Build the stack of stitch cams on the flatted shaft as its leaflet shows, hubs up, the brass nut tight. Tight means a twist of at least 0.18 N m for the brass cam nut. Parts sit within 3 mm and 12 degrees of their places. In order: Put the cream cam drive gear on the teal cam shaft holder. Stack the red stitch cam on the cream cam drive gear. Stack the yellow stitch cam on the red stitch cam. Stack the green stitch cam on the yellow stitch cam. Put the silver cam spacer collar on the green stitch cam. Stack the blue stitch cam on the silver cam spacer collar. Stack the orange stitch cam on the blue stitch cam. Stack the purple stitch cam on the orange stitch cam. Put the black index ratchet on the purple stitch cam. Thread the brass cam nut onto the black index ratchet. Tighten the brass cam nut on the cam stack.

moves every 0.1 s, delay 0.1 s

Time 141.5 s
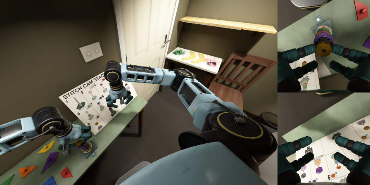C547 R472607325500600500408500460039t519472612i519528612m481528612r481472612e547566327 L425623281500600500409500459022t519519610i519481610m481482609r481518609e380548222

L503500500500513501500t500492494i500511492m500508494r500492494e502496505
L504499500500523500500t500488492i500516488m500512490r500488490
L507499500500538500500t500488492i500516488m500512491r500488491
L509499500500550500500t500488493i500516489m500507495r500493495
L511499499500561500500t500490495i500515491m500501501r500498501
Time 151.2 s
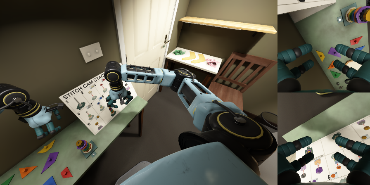C547 R472607325500600500408500460039t519472612i519528612m481528612r481472612e548566327 L399606292500600500547500412039t519528612i519472612m481473612r481527612e380538219

done
